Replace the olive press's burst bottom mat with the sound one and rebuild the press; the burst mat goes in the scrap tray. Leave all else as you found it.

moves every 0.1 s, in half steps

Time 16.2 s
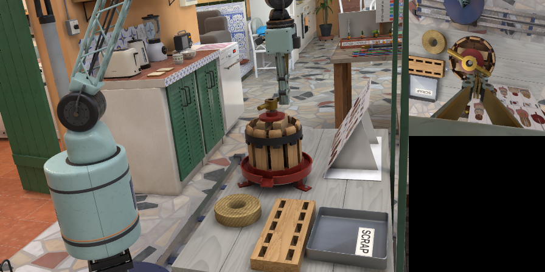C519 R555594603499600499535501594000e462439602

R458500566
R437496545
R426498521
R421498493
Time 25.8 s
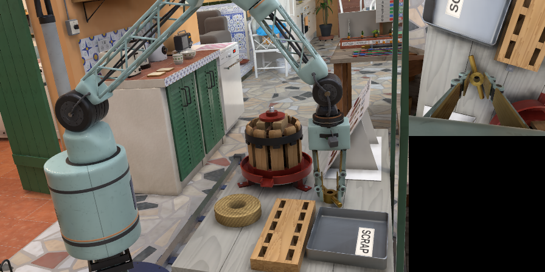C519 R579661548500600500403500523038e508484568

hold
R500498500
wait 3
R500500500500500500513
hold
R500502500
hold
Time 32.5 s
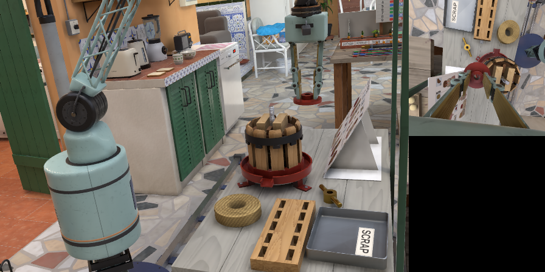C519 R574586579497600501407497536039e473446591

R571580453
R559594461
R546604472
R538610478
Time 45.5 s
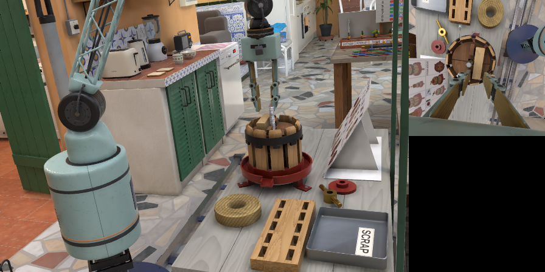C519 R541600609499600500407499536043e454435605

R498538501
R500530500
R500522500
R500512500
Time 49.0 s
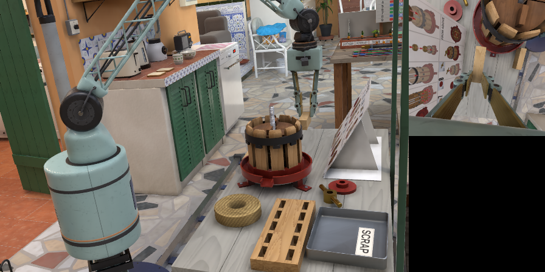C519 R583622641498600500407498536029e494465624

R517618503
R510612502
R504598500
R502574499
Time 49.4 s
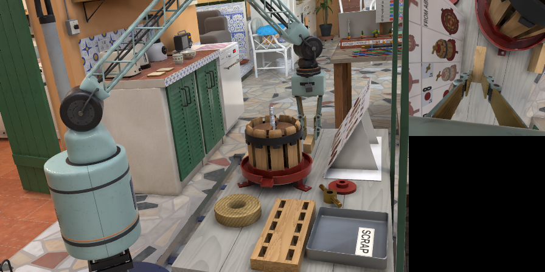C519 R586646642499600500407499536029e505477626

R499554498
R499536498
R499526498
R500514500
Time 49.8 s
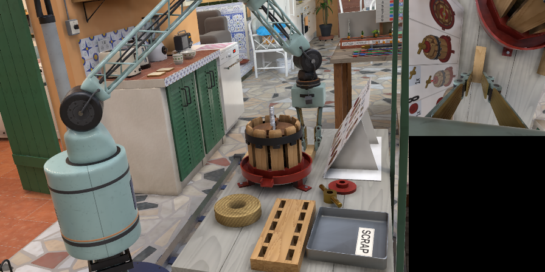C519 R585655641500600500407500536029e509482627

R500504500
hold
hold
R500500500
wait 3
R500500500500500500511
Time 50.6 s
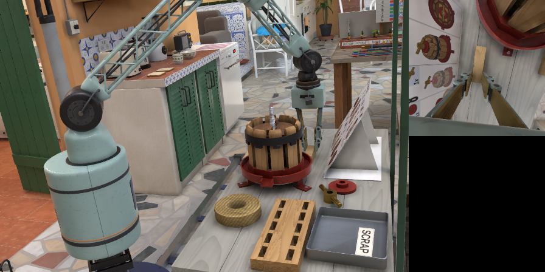C519 R585655642500600500407500536029e509482627

R500502500
hold
hold
hold
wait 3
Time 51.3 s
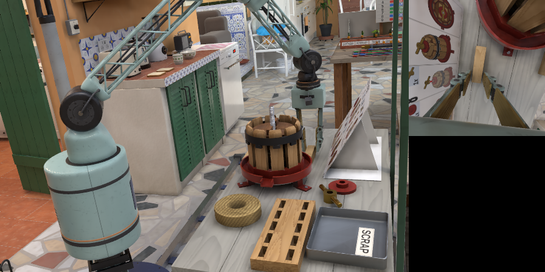C519 R585656642500600500407500536040e509482627

R500488500500500500492
R499462498
R496434495
R488408484
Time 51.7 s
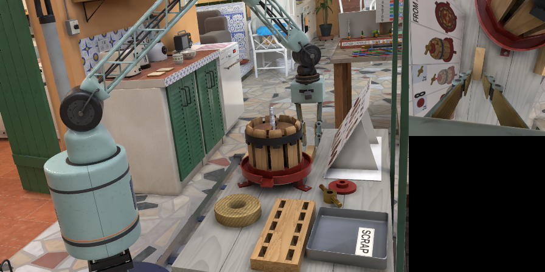C519 R585648641501600500407501536032e505477626

R477394473
R467390462
R460396457
R455398451
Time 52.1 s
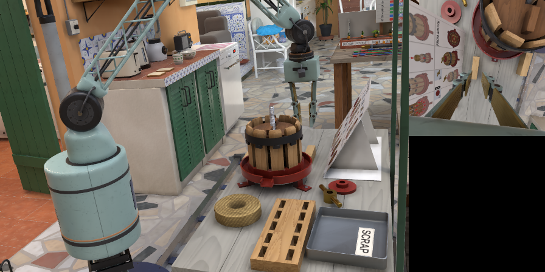C519 R578624633502600501407501536032e490461619

R453402447
R450408441
R447412439
R443416434
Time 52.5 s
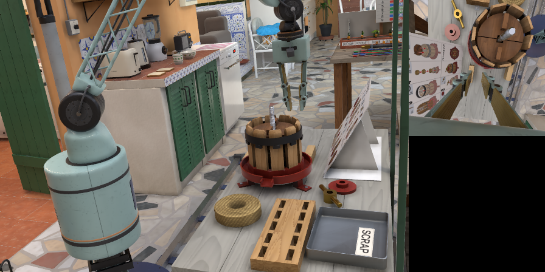C519 R568603621502600501407502536032e473446611

R439422431
R436428429
R434440425
R433456423
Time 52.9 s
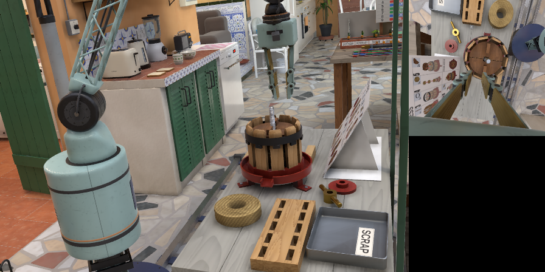C519 R554587605502600501407502536032e455435603

R437478426
R445506440
R458534453
R474560468
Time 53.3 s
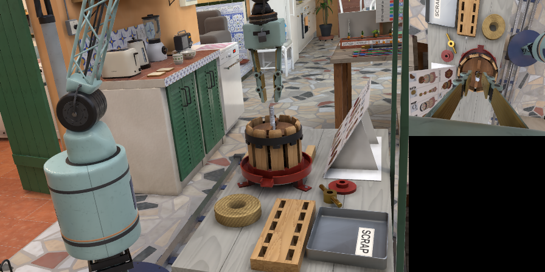C519 R542588591501600501407501536032e447432597

R484568479
R491558491
R496534497
R497514499
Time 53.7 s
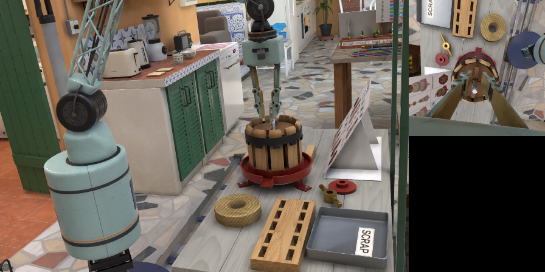C519 R540599589500600501407500536032e454435596

R500504500
hold
hold
hold
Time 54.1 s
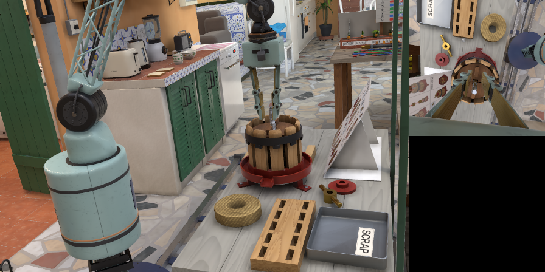C519 R540600589500600500407500536032e454435596

R500520500
R502540499
R502548499
R500540500
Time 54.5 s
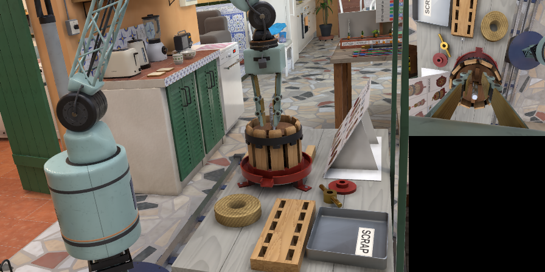C519 R540607589499600500407499536032e459437595

R500532500
R500524500
R500512500
hold
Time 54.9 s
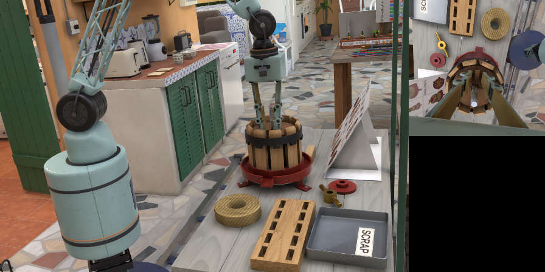C519 R540613589500600500407500536032e462439595

R500500500
R500500500500498500468
hold
hold
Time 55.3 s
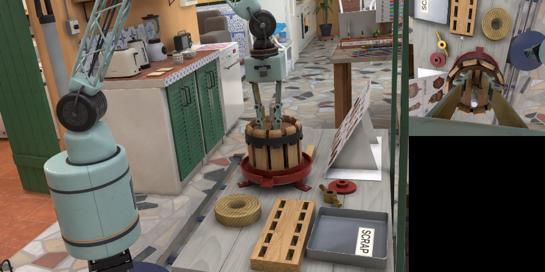C519 R540613588500600500406500535027e462439595

hold
hold
hold
hold
hold
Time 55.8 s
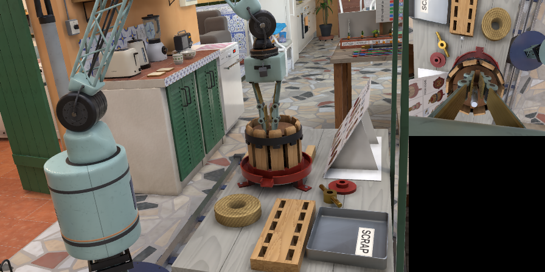C519 R540613588500600500406500535013e462439595

R500472500
R500444500
R498436501
R498446496
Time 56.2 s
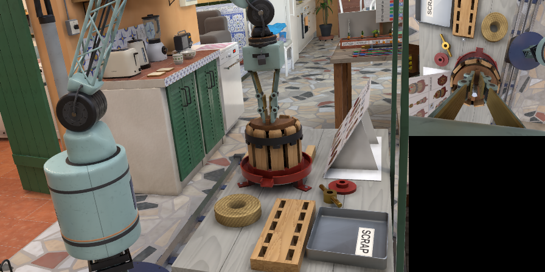C519 R540602588500600500406500535013e456436596

R492452482
R486452471
R491450480
R495444504
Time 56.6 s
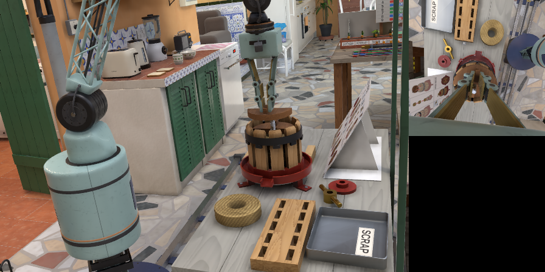C519 R538590584500600501407500536013e448432594

R509444542
R520448577
R528462602
R535480612
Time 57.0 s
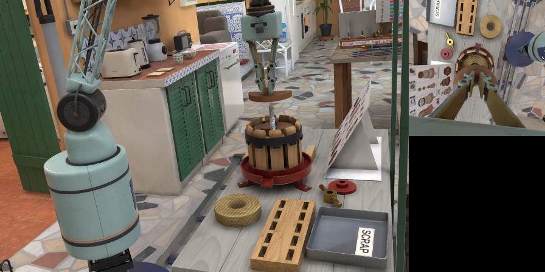C519 R542580602500600498407500536013e444430601

R537502617
R535518618
R536536614
R533554608
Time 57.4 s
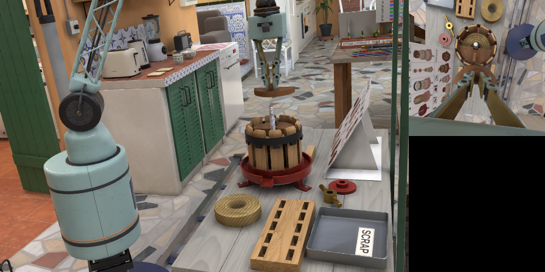C519 R550585627499600498407500535013e452434612

R531572598
R527584587
R524596575
R521606563
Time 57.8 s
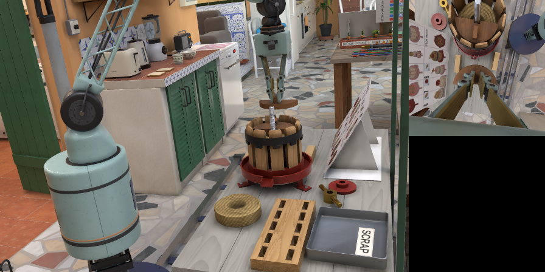C519 R555605645498600498406499535013e467443623

R515612550
R512618539
R509622529
R505620520503502496500
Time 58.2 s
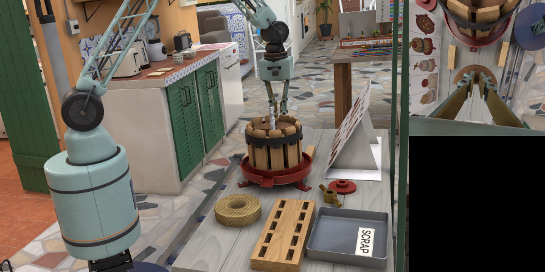C519 R558631654498600499407499536013e482456631

R503616512
R503606505
R501584502
R498560501
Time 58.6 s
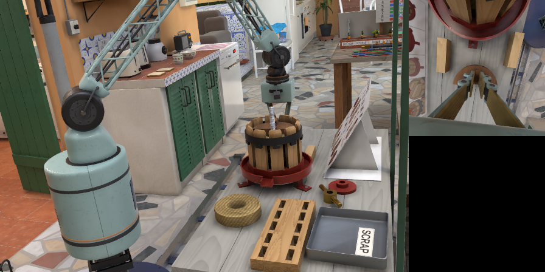C519 R558652655499600500407499536013e494468636

R497540499
R499528498
R499514498
R500506500
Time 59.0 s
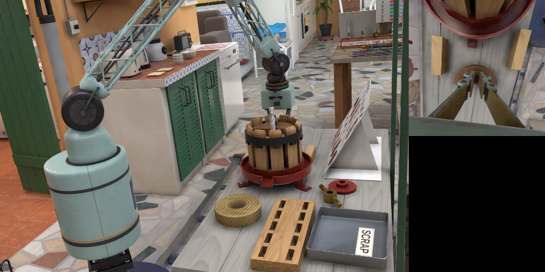C519 R558657655500600500407500536013e498472637

hold
hold
R500502500500500500513
hold
hold
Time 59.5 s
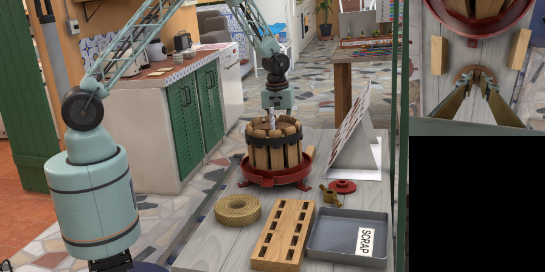C519 R558657655500600500407500536026e498472637

hold
hold
R500498500
R500484500500500500506
R500460500
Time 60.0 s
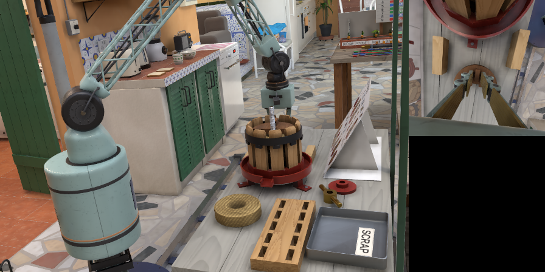C519 R558654655500600500407500536026e497471637

R498432496
R498404492
R496390482
R493390470
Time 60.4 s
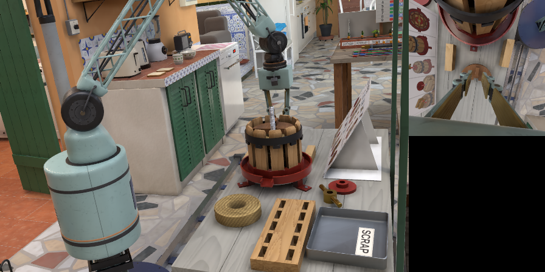C519 R557633652501600500407501536032e486459632

R490396456
R486402442
R483412431
R480422419
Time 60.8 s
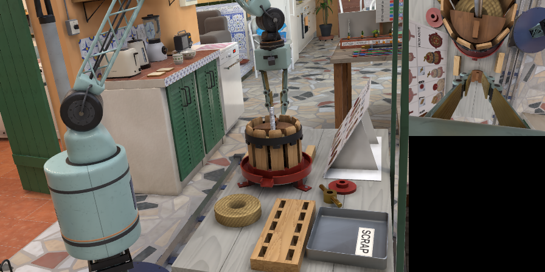C519 R554612639501600501407501536032e472447622

R479432408
R477444400
R477458403
R478472411
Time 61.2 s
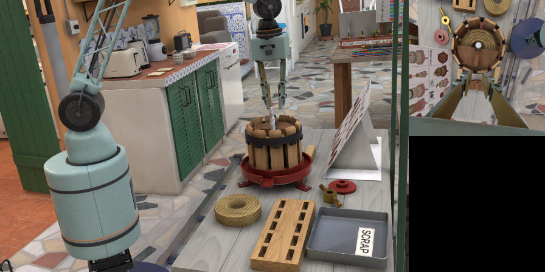C519 R550601618501600502407500536032e461439610

R484488428
R487500449
R493504470
hold
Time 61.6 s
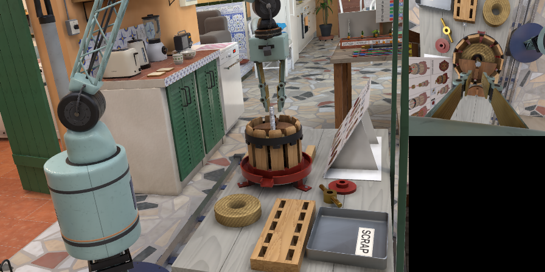C519 R547600608500600501407500536032e458437604

R499502498
hold
hold
hold
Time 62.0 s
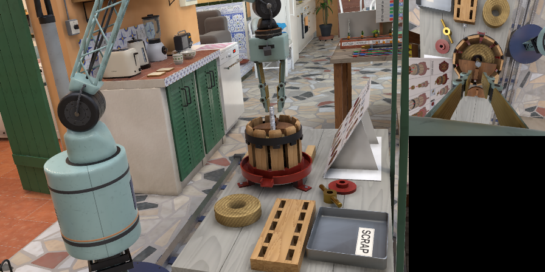C519 R547600608500600500407500536032e459437605

R501520497
R501540497
R502548499
R500540500
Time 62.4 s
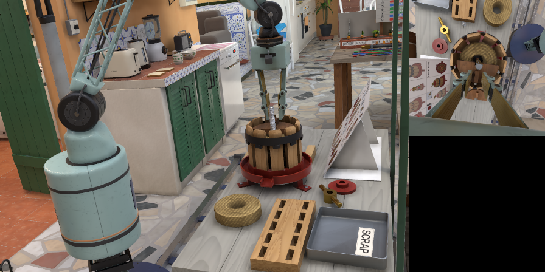C519 R547608608499600500407499536032e463440605

R499534498
R499524498
R498510501
R501504502
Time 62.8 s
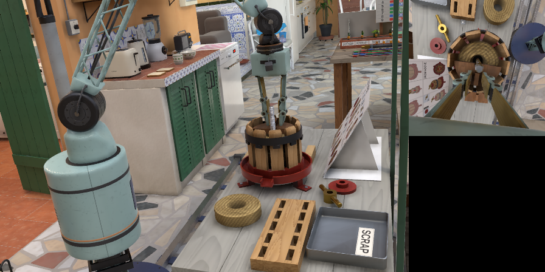C519 R547613608500600500407500536032e467442605

hold
R500500500500500500468
hold
hold
hold
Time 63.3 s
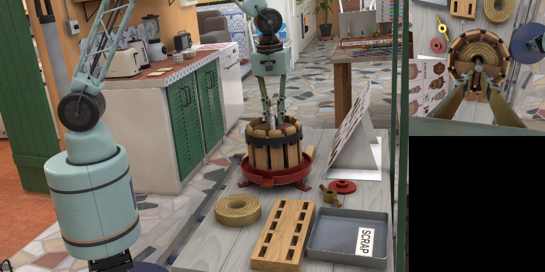C519 R547613608500600500407500536018e467442605

hold
hold
hold
hold
R502472499
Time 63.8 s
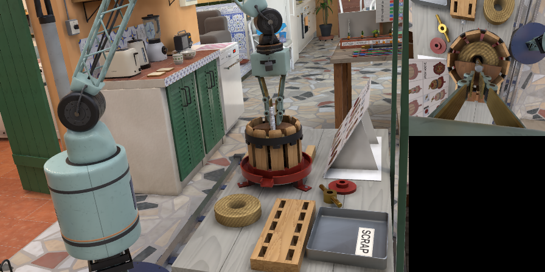C519 R547612608500600500407500536013e467442605

R502446499
R497436499
R502448504
R510458526
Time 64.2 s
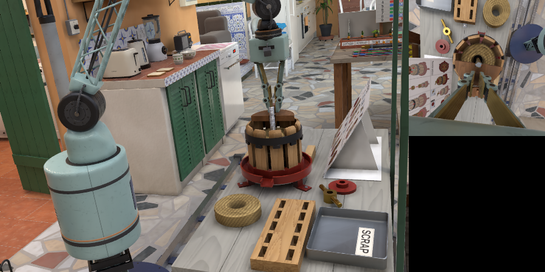C519 R548599609500600500407500536013e459437605

R520468552
R530482583
R535490603
R537508613
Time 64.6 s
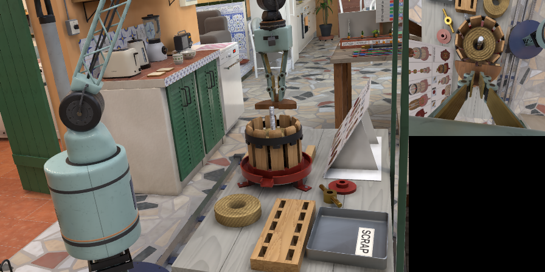C519 R554596628499600498407500536013e461439613

R535526612
R533546608
R528556602
R524570595
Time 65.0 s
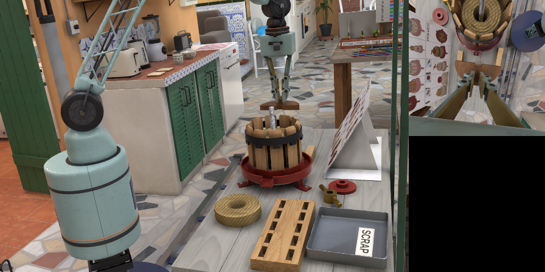C519 R561606651498600498407499536013e471447626

R521580587
R521588578
R518596571
R513604560
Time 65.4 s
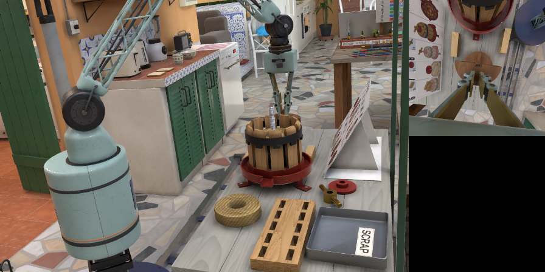C519 R565626669498600499407499536013e484459639

R511606548
R509606533
R505600520
R501578506
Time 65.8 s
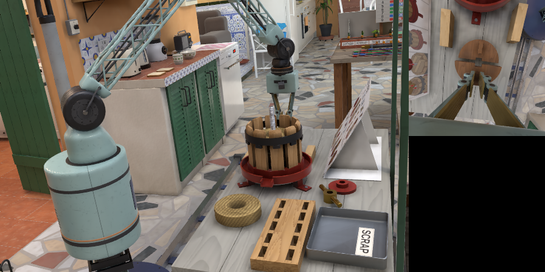C519 R566649676498600499407499536013e495473647

R499556498
R498536496
R499528498
R499514498
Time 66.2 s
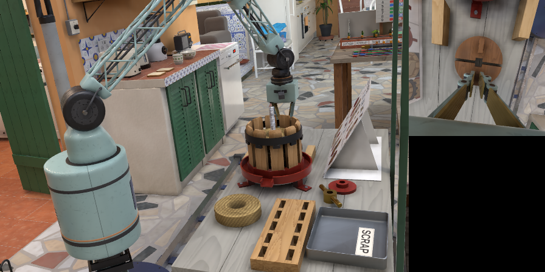C519 R566657675500600500407500536013e499478649

hold
hold
R500500500
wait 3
R500500500500500500513
hold
R499502498
hold
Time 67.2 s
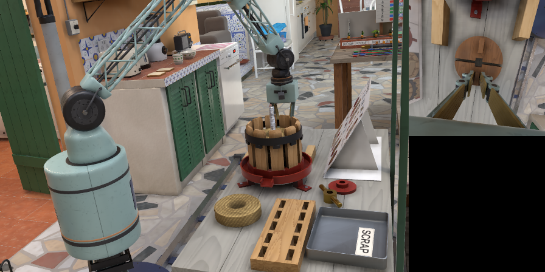C519 R566657675500600500407500536026e499478649

hold
hold
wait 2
R500488500
R502460499
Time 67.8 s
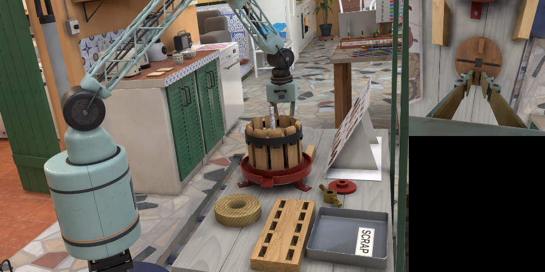C519 R566655675500600500407500536026e499478649

R498428496
R492400488
R483388473
R473388457
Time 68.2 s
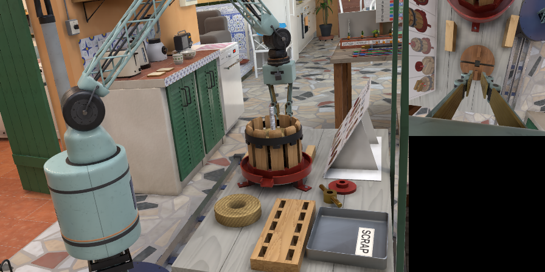C519 R564633671501600501407501536026e488465643

R465396444
R457406432
R452416421
R445426415
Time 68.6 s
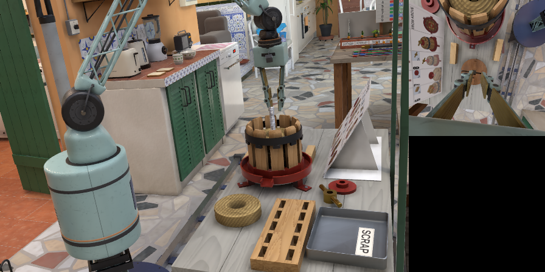C519 R554612655502600501407501536026e472448631

R441436408
R440446405
R437454399
R436464397
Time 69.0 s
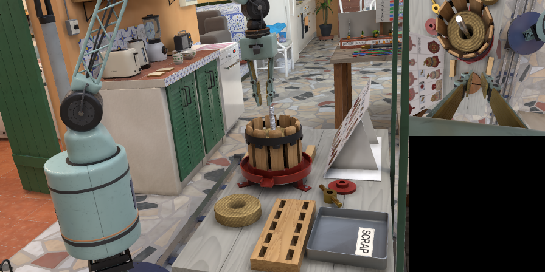C519 R541601634502600502407501536026e456437618

R436474395
R434486396
R436502402
R449520420
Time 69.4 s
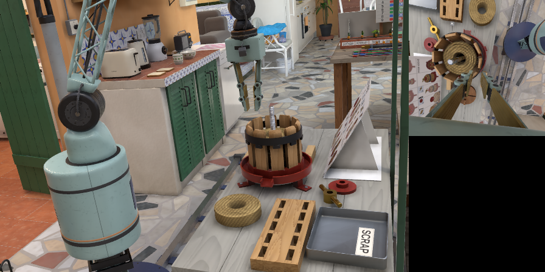C519 R527599612501600502407500536026e444430606

R465536444
R482550471
R493554490
R499546498
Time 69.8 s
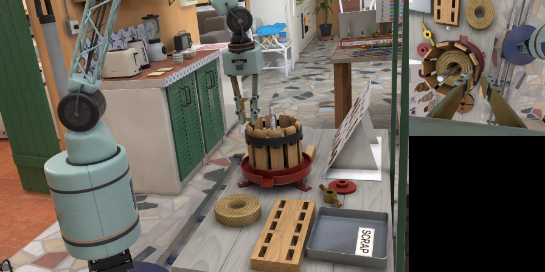C519 R524609606500600501407499536026e449432603

R497530499496500500474
R500514500497500499500
hold
hold
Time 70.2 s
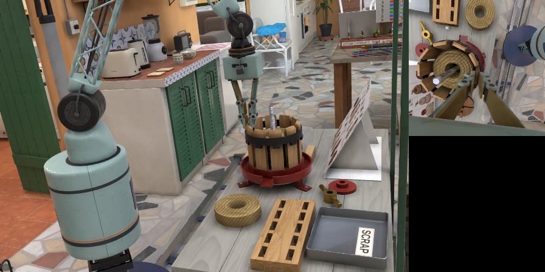C519 R524612606500600500407500536011e452434604

hold
hold
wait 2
R499488498
R500480500
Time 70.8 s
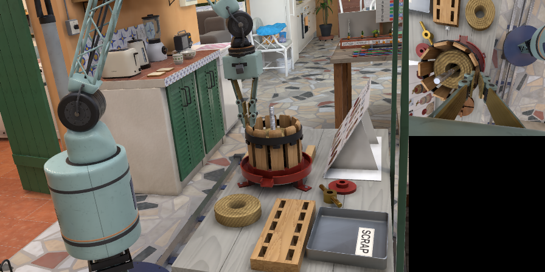C519 R524611606500600500407500536011e451433604

R502478499502500504500
R507486497501500506500
R513494494502500508500
R515498495504500509500
